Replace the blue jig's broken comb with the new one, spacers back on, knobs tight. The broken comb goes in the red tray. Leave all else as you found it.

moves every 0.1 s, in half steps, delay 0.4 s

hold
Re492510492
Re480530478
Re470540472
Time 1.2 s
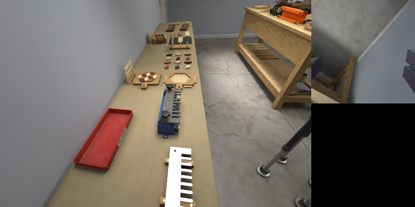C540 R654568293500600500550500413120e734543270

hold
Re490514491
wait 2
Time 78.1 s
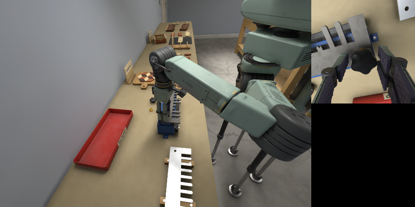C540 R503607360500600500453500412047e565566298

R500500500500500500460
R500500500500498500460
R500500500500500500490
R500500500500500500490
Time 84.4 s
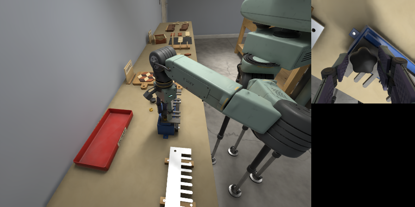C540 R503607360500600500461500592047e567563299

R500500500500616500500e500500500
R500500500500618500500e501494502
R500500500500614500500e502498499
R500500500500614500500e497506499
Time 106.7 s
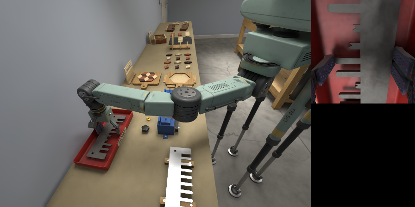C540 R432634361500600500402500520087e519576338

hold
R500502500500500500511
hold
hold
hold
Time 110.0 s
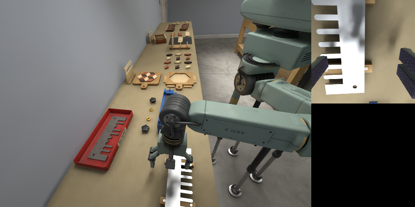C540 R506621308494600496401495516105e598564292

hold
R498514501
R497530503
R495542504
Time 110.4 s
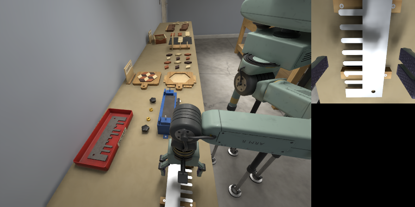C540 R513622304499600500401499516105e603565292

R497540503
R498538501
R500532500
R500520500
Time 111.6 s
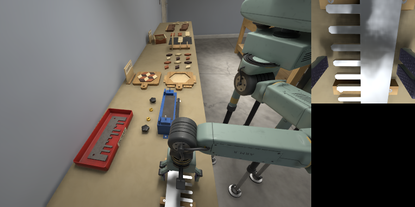C540 R512634304500600500401500516105e602570291

R500500500500500500490
R500500500500500500490
hold
hold
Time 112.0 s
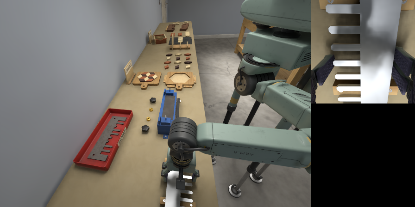C540 R512634304500600500401500516087e602570291

R500494500
R501484502
R499462503497500503500e505488502
R499440507494500507500
R499416522489500514500
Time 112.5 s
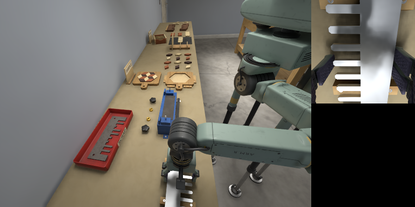C540 R512634304500600500401500516087e602570291

R498404540485500522500
R499408562482500530500
R498420575483500531500
R497436589487500530500
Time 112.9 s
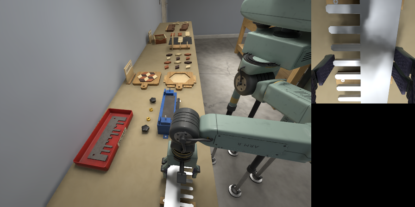C540 R512625305497600498401497516087e603568291

R497448597492502527500e506480508
R498462606500502520500
R499470612506502513500
R500480614511502504500e441490500
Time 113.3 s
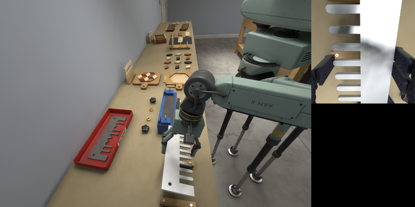C540 R512608318477596485404479517087e610558295

R501486616514502496500e414504494
R500494614517502484500e395498500
R501500616517502475500e374500507
R501508616514502468500e365492522
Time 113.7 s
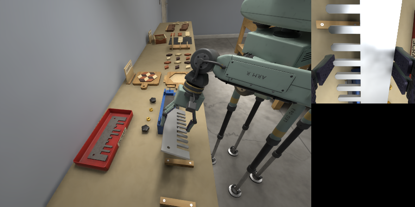C540 R512600340464592485407467518087e608553296

R503514617511502465500e366482537
R502520608508500468500e371492546
R502524604506500473500e376512546
R502532578503500481500e408514538
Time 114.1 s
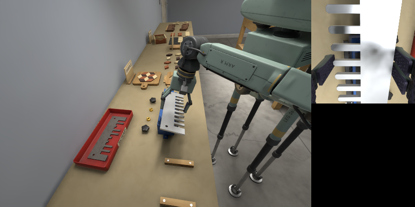C540 R512599364476597496404477515087e588552297

R502532549500502491500e444510527
R502524523501500497500e476506510
R501516508
R500506500500500500500
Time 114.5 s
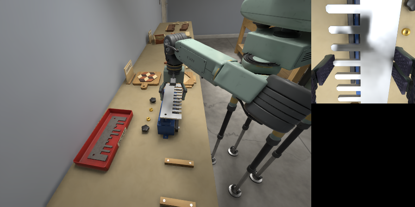C540 R513604386498600500401498515087e561551306

hold
hold
hold
R500502500
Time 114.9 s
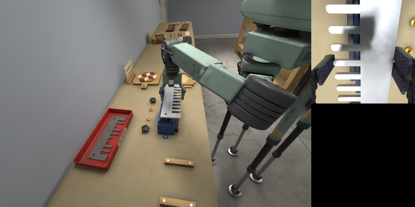C540 R513609390500600500401500515087e553553309

R500508500
R500514500
R500518500
R500522500
R500522500
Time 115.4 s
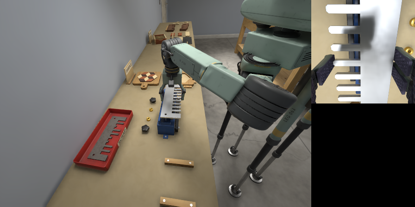C540 R513609390500600500401500515087e553553309

R500520500
R500518500
R500512500
hold
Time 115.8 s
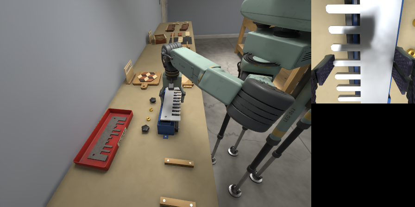C540 R513614390500600500401500515087e553554309

hold
R500502500500500500517
hold
hold
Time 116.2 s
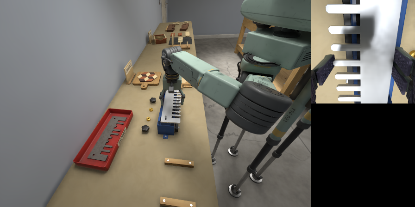C540 R513617390500600500401500515087e552556309

hold
hold
hold
R500492500
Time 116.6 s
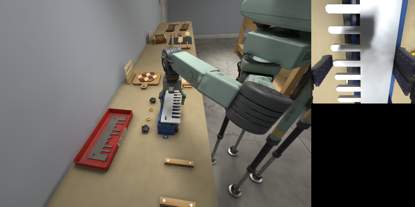C540 R513617390500600500401500515097e552556309

R500482500
R499466498500500500460
R497452499500502500460
R491434504500502500460e499480512
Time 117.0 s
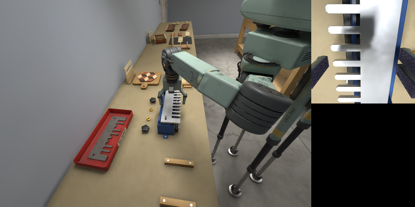C540 R513617390500600500401500515104e552556309

R478418510500502500460
R455426517500504500460
R428454525500506500460
R415498531499506498465
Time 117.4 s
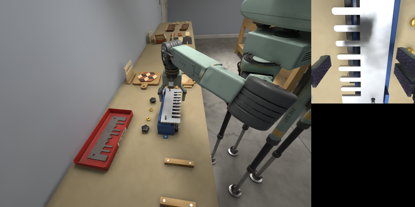C540 R513609390500600500401500516094e553553309

R415536531500506500500
R423566528500506500500e439536535
R434584523501504502500e448546525
R449592518499504503500e458546519
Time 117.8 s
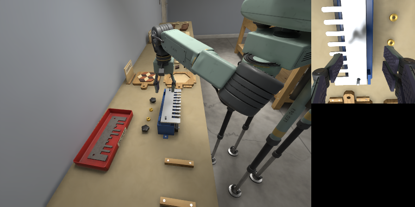C540 R502597394500600500402500519059e548548315

R460598513499504503500
R474588509
R486572504501502502500
R495546502
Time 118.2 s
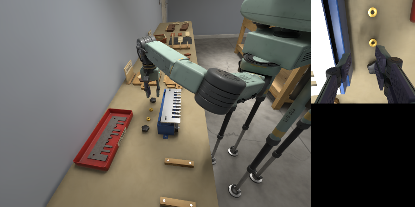C540 R487610399501600500403501522038e536554323

R500520500
hold
hold
R500500500
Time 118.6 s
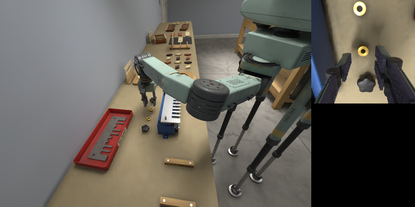C540 R482626401501600500403501524038e531562325

R500508500
R500522500
R501532502
R501534502
R500526500
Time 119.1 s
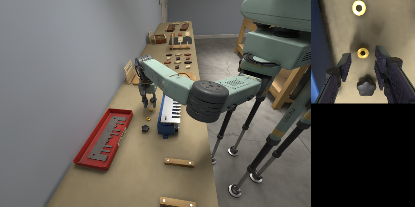C540 R482628401500600500403500524038e531563325

hold
hold
hold
R500500500500500500462
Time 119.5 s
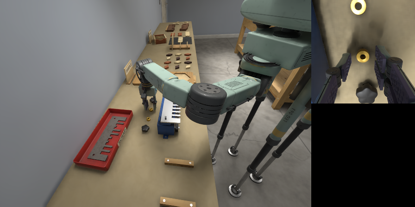C540 R482633401500600500403500524038e530565325

hold
hold
hold
hold
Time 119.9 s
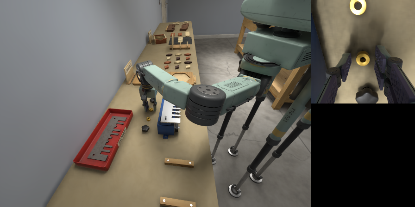C540 R482635401500600500403500524038e530566325

hold
hold
hold
hold
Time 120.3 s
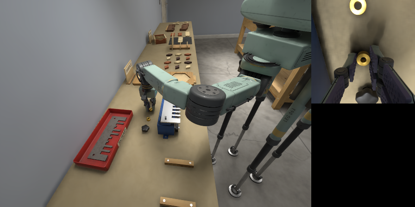C540 R482635401500600500403500524020e530566325

hold
R500496500
R500488500
R503470501500502500500
R506450504500506500500
R517428510500510500500
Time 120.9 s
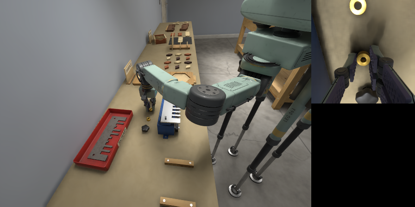C540 R482635401500600500403500524020e530566325

R529412516500514500500
R545410522500518500500e512464503
R556416528499524498500
R565428533499524498500
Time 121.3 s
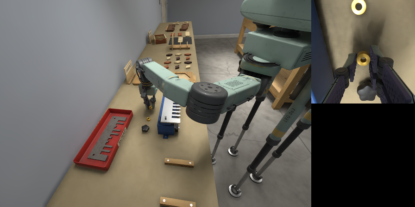C540 R483629401500600500403500526019e530563325

R571438537499524498500
R579454540502520499500
R579470542501516497500
R559496531501510497500
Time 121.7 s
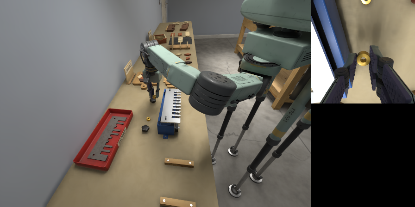C540 R491612406499600500407499538019e533556326

R537516521499506498500
R517522508
R505516502
hold
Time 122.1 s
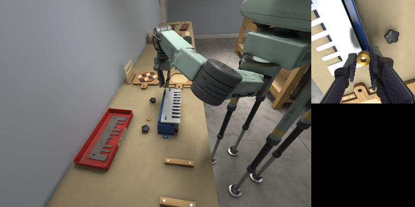C540 R506602413499600500414499551019e535549328

hold
R500500500
Re497506499
hold
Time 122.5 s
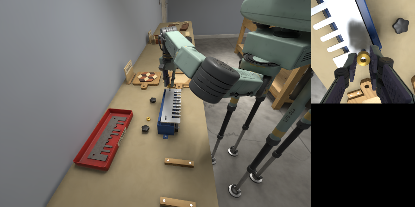C540 R511605416500600500415500553019e534549329

hold
R500504500
R500510500
R500518500
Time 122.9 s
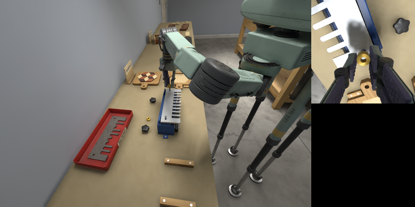C540 R512605416500600500415500553019e534550329

R500524500
R500526500
R500524500
R500516500
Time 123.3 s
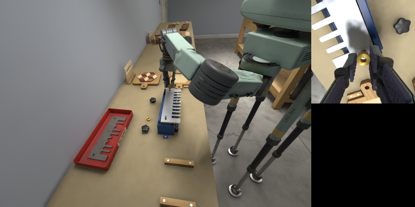C540 R512606416500600500415500553019e533551328

hold
hold
R500502500500500500516
hold
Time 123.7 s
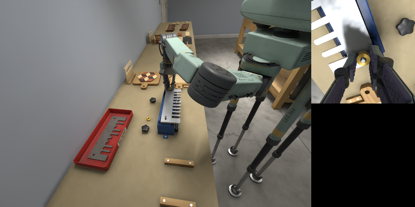C540 R512611416500600500415500553019e533552328

hold
hold
hold
hold
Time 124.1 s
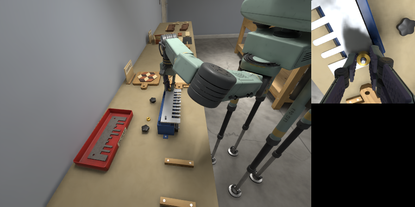C540 R512611416500600500415500553021e533552328

R500496500
R500482500
R497466497501500502500
R485458485504498509503
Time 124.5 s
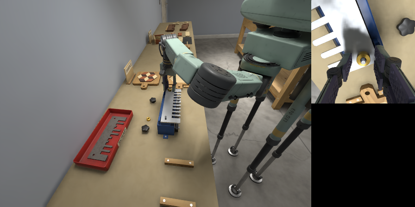C540 R512612416500600500415500553036e533553328

R472460471507496516503e520516467
R460474459509494525503e522542451
R454490455510492533500e532542444
R451500454509490535500e544526446
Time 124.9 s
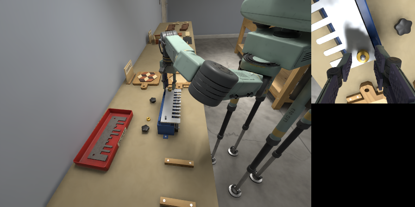C540 R511607415499600500415499553036e533551328

R450506450509486535500e550522445
R441516441507482532500e550526450
R433528433505478522500
R435538432503478501500
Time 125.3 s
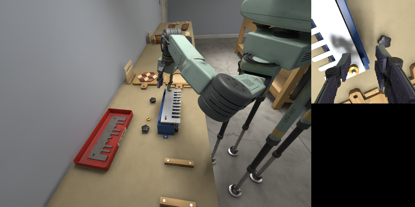C540 R503603407480598506415480548039e539556319

R441546436499478483500
R455550448498482470500
R469548465496486467500
R477552473496490462500e464502527
